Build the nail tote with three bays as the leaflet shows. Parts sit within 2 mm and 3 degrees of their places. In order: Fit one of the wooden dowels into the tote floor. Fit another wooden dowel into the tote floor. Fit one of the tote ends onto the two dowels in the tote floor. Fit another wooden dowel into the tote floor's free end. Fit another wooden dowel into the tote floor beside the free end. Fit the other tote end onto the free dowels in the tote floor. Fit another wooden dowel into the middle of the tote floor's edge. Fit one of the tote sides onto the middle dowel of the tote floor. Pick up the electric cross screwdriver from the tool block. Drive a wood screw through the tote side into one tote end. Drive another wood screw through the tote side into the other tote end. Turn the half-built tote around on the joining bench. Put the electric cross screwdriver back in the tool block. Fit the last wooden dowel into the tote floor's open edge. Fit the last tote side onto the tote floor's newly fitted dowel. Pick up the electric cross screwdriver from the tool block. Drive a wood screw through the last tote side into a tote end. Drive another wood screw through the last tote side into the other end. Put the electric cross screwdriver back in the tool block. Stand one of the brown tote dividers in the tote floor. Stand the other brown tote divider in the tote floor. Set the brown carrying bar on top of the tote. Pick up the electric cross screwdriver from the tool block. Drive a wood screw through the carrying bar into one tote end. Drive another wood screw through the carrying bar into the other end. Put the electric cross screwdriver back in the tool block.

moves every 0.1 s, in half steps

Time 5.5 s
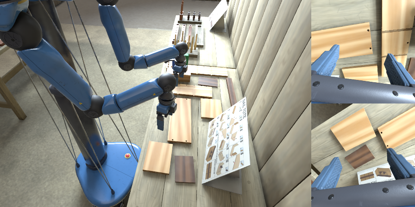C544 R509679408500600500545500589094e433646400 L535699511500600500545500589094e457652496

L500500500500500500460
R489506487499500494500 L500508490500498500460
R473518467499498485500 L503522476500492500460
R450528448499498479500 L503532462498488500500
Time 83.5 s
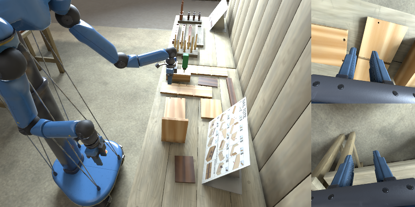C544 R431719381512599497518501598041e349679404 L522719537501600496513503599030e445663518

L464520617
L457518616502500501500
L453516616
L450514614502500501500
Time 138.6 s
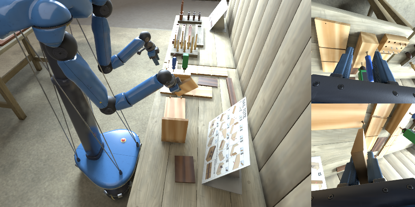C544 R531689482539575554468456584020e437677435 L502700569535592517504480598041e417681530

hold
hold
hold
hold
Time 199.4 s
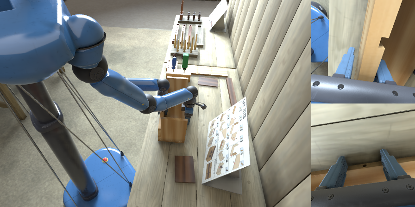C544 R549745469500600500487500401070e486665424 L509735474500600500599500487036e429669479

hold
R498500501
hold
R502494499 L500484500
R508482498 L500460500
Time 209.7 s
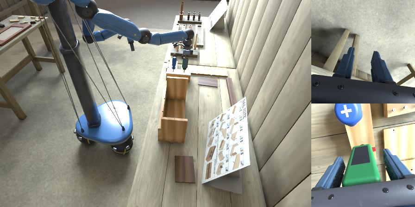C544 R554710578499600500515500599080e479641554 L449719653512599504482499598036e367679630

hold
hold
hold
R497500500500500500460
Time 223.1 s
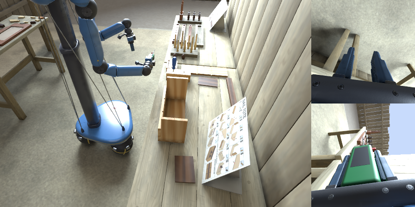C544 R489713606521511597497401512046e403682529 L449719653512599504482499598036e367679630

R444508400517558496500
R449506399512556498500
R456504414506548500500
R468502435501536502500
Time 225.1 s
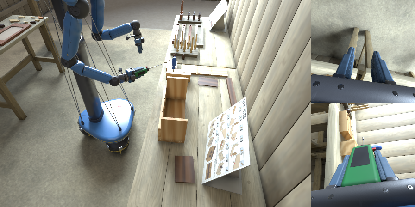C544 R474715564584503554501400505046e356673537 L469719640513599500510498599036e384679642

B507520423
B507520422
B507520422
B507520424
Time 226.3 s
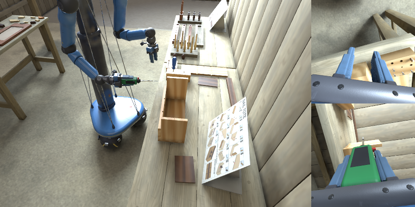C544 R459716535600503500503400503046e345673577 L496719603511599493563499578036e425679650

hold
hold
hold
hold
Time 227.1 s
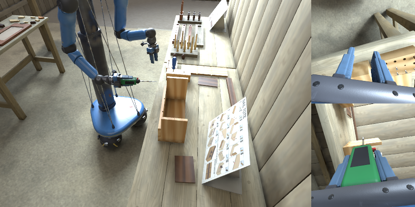C544 R458716535600503498503400503046e345673578 L498718599511599491561500579036e428679649

R492508490500504502500 L552474408480474500500
R492510490502504502500 L560466396478472500500
R494510490502504500500 L562458392478474500500
R496508490502504498500 L562454392480478500500
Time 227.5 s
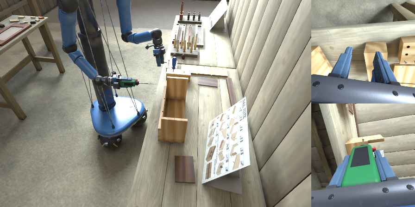C544 R456718533600505496505400503046e346673579 L510711577514597478544513589045e444682637

R498506490504504496500 L562452394482482502500
R500508490504504496500 L560452396486484502500
R502510490504504498500 L558454396490488504500
R502510490502506498500 L556458394496492504500
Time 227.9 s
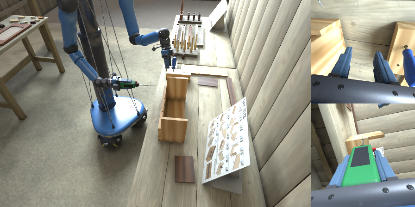C544 R456720530600503493503400500046e348674579 L523701554515594471533523592045e462679621

R504512490500506496500 L552462392504494508500
R508512490 L546468394510494510500
R510512490498504498500 L534476400518492514500
R512510492 L522482406524488516500
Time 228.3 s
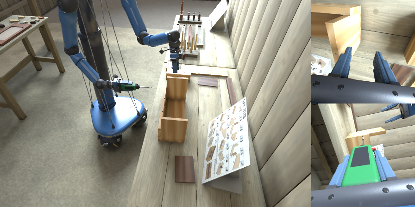C544 R458723528599501489501400500046e350675575 L533694530508597479526518595045e479666599

R512506494500504498500 L510486422528486514500
R512502494 L498488440530484512500
R524500494 L492492466522486508500
R540498494 L494496488
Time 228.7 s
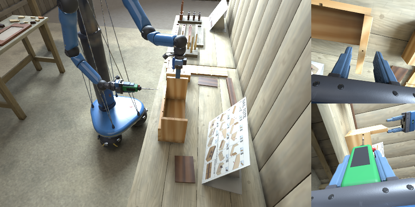C544 R462725526599500487500400500046e351677572 L534692517500600499514501599045e487648580

R534498498
hold
R502498502
L498498502500500500500
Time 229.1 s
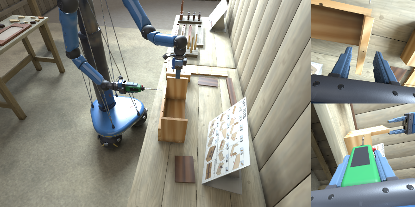C544 R466724526599500487500400500046e353678568 L534692517500600500513500599045e487647580

L498498500
L500500500
R504498500 L500524500
R512498498 L500558500
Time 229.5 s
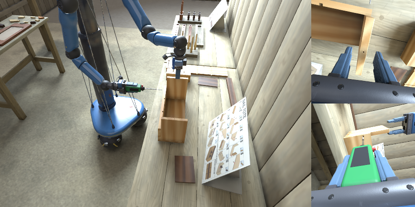C544 R466724526599500487500400500046e353678568 L534694516500600500513500599045e487648580

R516496496 L498586500
R516496496 L498598500
R516498498 L500584500500500500500
R516500498 L500558500
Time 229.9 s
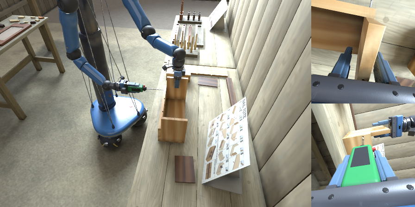C544 R470724525599500487500400500046e355679566 L534713516500600500513500599045e486648580

R516500498 L500530500
R516500498 L498510502
R512498500500502500500
hold
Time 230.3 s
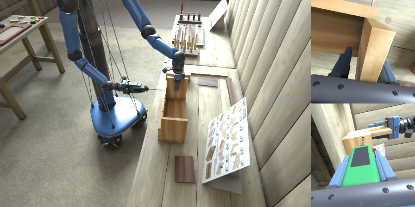C544 R473724525599500486500400500046e357679564 L534717516500600500513500599045e487648580

hold
hold
L500502502500500500460
L500502502500500500460
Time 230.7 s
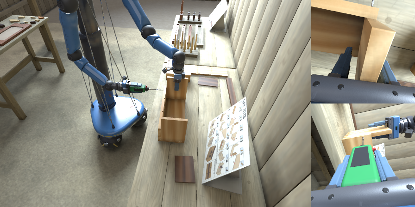C544 R474724525599500486500400500046e357679564 L534717516500600500513500599045e487648580

L500502502502500500460
hold
L500502500500500500466
hold
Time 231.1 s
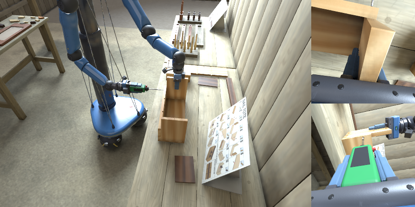C544 R473724525599500486500400500046e357679564 L534717517500600500513500599020e487648580

hold
hold
hold
hold
hold
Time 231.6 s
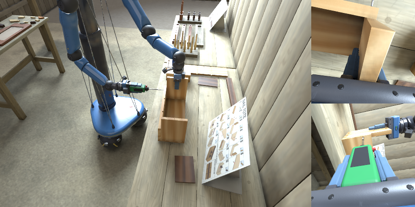C544 R473724525599500486500400500046e357679564 L534717517500600500513500599020e487648580

hold
R506500498 L496506500
R512500498 L494512500
R516498498 L492516502
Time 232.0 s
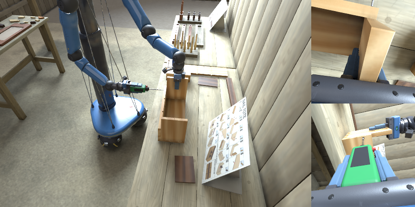C544 R474725525599500486500400500046e358679564 L534717517500600500513500599020e487647580

R520496496 L490520502
R526496494 L488522502
R530496494
R532494492
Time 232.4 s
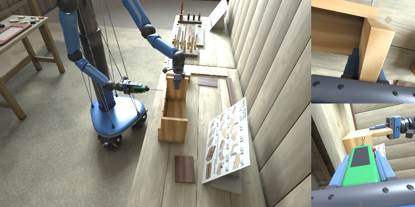C544 R474725525599500486500400500046e358680563 L534717516500600500513500599020e487647580

hold
hold
hold
L486522502
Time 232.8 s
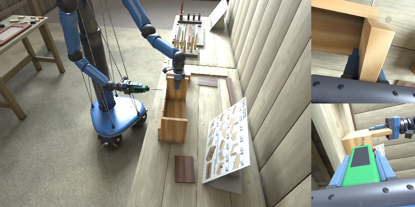C544 R475725525599499486499400501046e359680563 L534717516500600500513500599020e487646580

hold
R528496494
R530496492
R530496492
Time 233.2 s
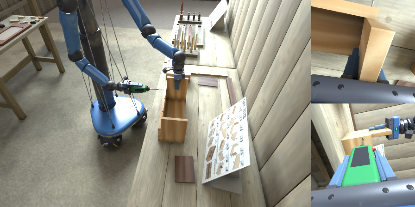C544 R475725525599499486499400501046e359680563 L534717516500600500513500599020e487646580

R530496492
R532496492
hold
hold
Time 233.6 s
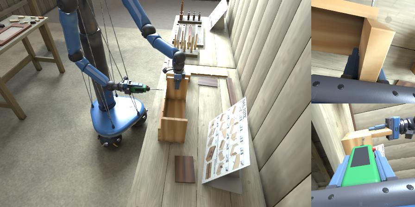C544 R476725525599499486499400501046e359680562 L534717516500600500514500599020e487646579

R530496492
R530496492
R532496492
hold
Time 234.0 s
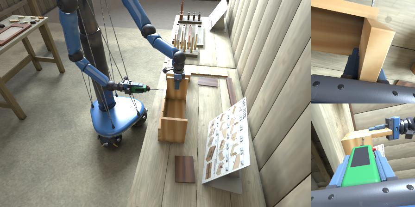C544 R476725525599499486499400501046e360680562 L534717516500600500514500599020e488646579

hold
hold
R530496492
hold
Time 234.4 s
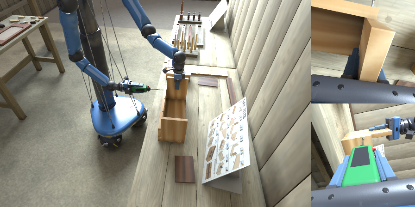C544 R477725525599499486499400501046e360680562 L534717516500600500514500599020e488646579

R530496492
hold
R530496492
hold
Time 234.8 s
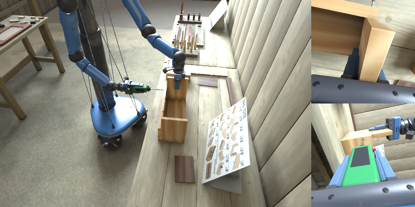C544 R477725525599499486499400501046e360680562 L534717516500600500514500599020e488646579

R530496492
hold
R530496492
hold
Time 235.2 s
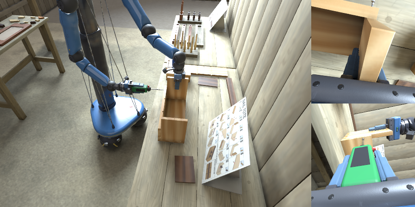C544 R477725525599499486499400501046e360680562 L534717516500600500514500599020e488646579

R530496492
hold
R530496492
hold
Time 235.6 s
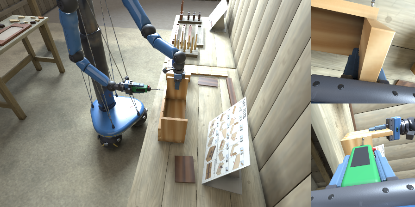C544 R478725524599499486499400501046e361680561 L534717516500600500514500599020e488646579

R530496492
hold
R530496492
hold
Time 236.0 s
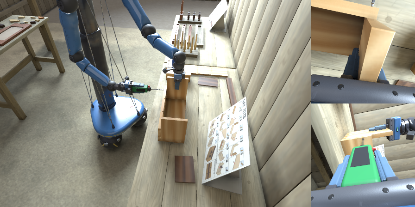C544 R478725524599499486499400501046e361680561 L534717516500600500514500599020e488646579

R530496492
hold
R530496492
hold
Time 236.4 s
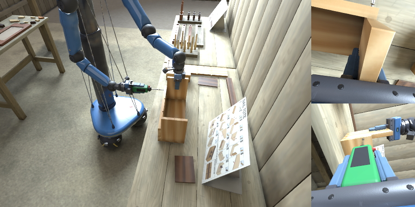C544 R478725524599499486499400502046e361680561 L534717516500600500514500599020e488646579

hold
R530496492
hold
hold
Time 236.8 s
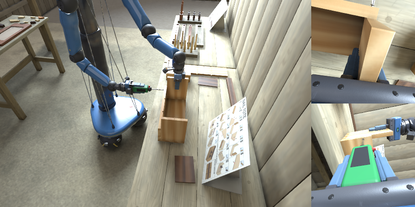C544 R479725524599499487499400502046e361680561 L534717516500600500514500599020e488646579

R530496494
hold
R530496492
hold
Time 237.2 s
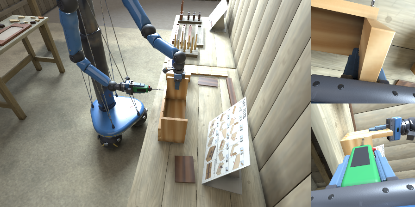C544 R479725524599499486499400502046e362680561 L534717516500600500514500599020e488646579

R530496492
hold
hold
R530496492
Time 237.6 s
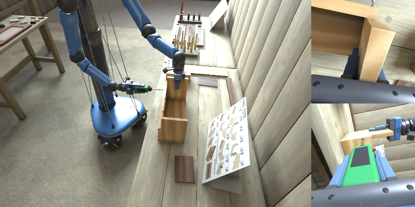C544 R479725524599499486499400502046e362680561 L534717516500600500514500599020e488646579

hold
hold
R530496494
hold
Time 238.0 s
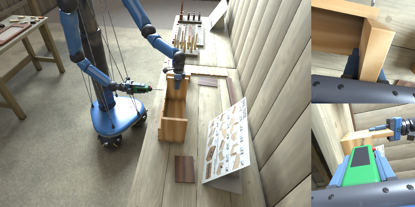C544 R479725524599499486499400502046e362681561 L534717516500600500514500599020e488646579

hold
R530496492
hold
R530496492
